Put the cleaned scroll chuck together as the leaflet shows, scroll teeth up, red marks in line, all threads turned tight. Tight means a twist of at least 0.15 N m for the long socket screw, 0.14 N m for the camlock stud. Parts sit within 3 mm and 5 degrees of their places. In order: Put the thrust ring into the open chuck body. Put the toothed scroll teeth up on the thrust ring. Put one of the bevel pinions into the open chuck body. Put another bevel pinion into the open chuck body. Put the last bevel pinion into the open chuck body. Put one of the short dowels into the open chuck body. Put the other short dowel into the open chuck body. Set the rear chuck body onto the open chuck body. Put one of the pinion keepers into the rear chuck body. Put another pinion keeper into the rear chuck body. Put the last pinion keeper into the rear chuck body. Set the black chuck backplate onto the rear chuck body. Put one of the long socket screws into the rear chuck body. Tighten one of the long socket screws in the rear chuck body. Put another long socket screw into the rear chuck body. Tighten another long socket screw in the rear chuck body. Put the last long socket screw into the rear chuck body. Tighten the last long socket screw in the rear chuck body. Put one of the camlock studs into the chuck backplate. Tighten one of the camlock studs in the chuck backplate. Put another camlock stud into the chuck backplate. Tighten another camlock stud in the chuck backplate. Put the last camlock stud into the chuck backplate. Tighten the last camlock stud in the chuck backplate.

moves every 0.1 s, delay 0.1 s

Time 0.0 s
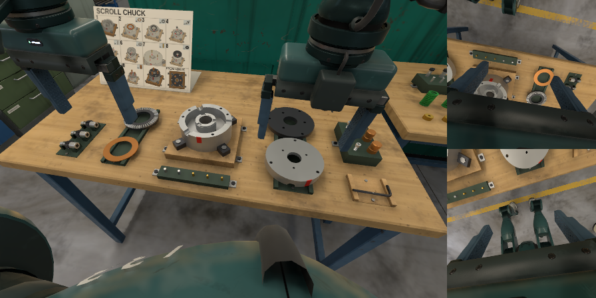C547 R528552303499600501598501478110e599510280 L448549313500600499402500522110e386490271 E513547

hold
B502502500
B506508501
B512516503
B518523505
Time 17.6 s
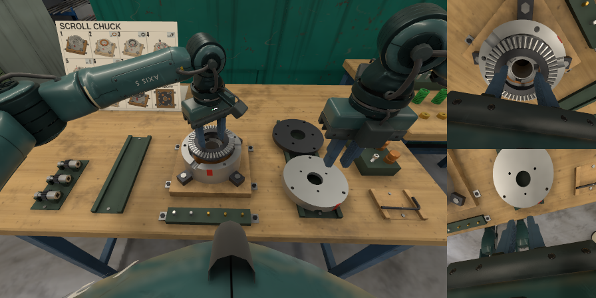C547 R552573309500600500600500495020e619526276 L491592341500600500416500445046e423545310 E502547

hold
hold
hold
hold
L500498499
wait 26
L500503500
L500507500
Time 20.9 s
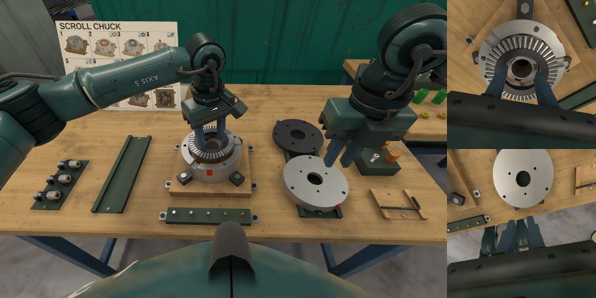C547 R552573309500600500600500495020e619527276 L491592341501600500416501445046e423545310 E502547

L499509499
L500506499
L500502499
hold
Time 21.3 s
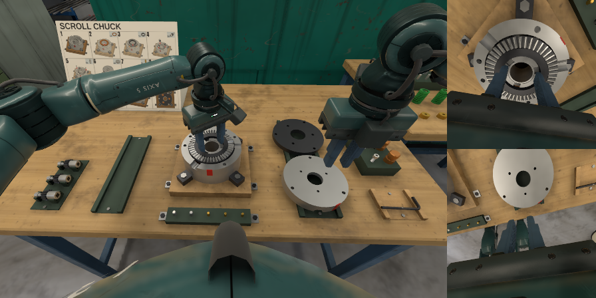C547 R552573309500600500600500495020e619527276 L490596340500600500416500445046e422547309 E502547

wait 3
L500498500500500500490
L500498500500500500490
L500499500500500500490
L500501500500500500497
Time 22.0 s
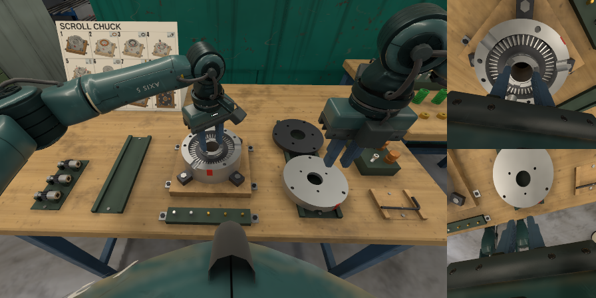C547 R552573309500600500600500495020e619527276 L490595341500600500416501445034e422547309 E502547

hold
hold
hold
hold
L499494499
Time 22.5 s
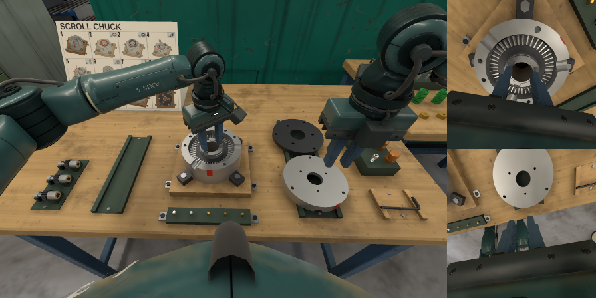C547 R552573309500600500600500495020e619527276 L490595341500600500416500445033e422547309 E502547

L495488499500499500500
L482485499500495500500
L467486499500491500500
L451489500500487500500
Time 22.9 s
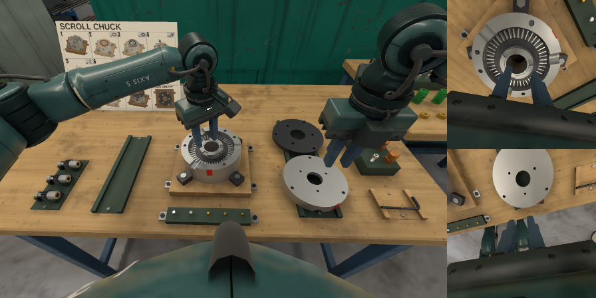C547 R552573309500600500600500495020e619527276 L483590340500600500420501440033e416545308 E502547

L441493499500484500500
L436498498500483500500
L434501498500483500500
L434503499499483500500
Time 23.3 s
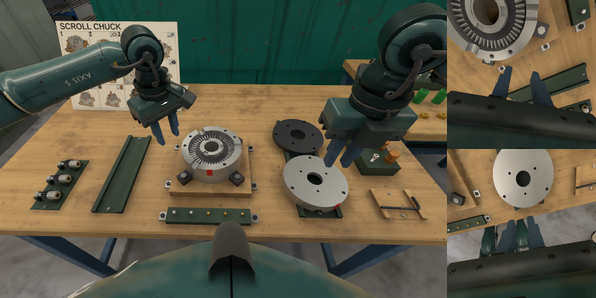C547 R552573309500600500600500495020e619527276 L453589340501600501440501420033e395544297 E502547

L435505499499482500500
L435506498499482501500
L435507498500483501500e469494465
L435508499500483500500
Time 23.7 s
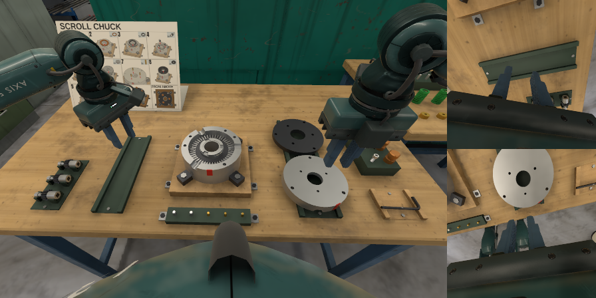C547 R552573309500600500600500495020e619527276 L426591339500600501462501407033e380543282 E502547

L436509499500483500500
L435511499500483500500
L438512499500483500500
L442513498500484500500
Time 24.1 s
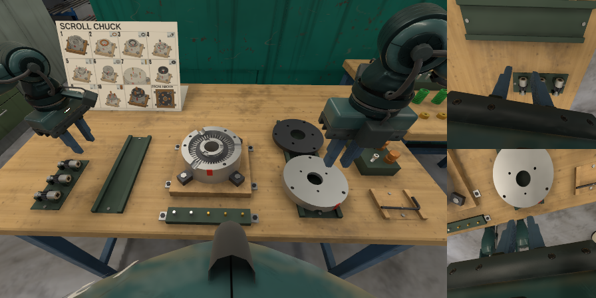C547 R552573309500600500600500495020e619527276 L402595338500600500483500401033e372542269 E502547

L451513499500487500500
L467513500500492501500
L483512500500495501500
L493511500
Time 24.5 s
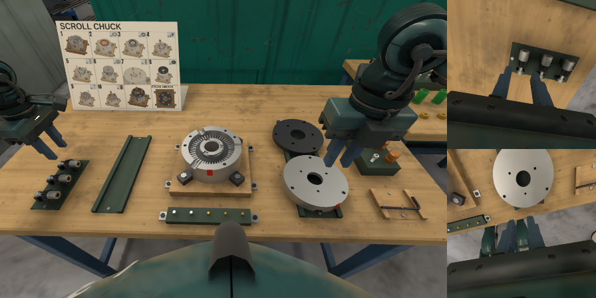C547 R552573309500600500600500495020e619527276 L387601338500600500497500400033e370543265 E502547

L498509500
L500506500
hold
hold
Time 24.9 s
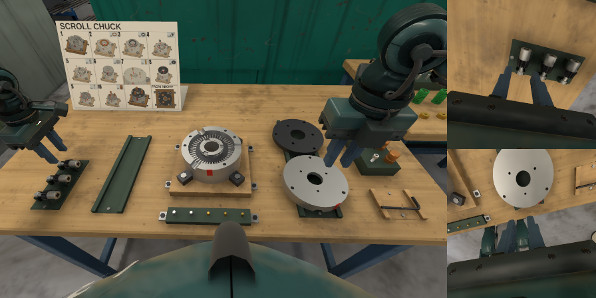C547 R552573309500600500600500495020e619527276 L386603338500600500498500400033e370543264 E502547

hold
L501504500
L501510500
L500516499
L500519499500501500500
